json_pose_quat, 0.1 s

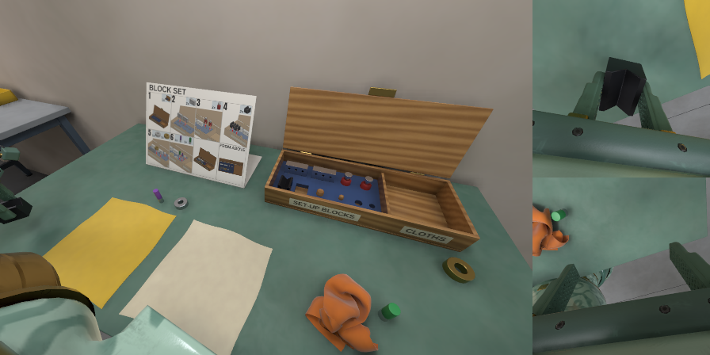R 297 -284 1108, 0 0 -100, 0 -100 0, 110. L 146 769 948, -1 0 -100, -56 -83 0, 40. Base. Head 26 43. Camera 153 37 1346, 66 32 -68, 43 -90 0
{"right": {"position": [0.297, -0.284, 1.108], "rotation": [0.001, 1.000, 0.000, 0.000], "gripper": 0.110}, "left": {"position": [0.146, 0.769, 0.948], "rotation": [0.000, -0.956, 0.294, 0.007], "gripper": 0.040}, "base": [0.000, 0.000, 0.000], "head": [0.449, 0.750]}

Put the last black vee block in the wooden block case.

{"right": {"position": [0.298, -0.285, 1.107], "rotation": [0.000, 1.000, 0.000, 0.000]}, "left": {"position": [0.162, 0.746, 0.975], "rotation": [-0.006, -0.962, 0.273, 0.008], "gripper": 0.000}, "head": [0.446, 0.749]}
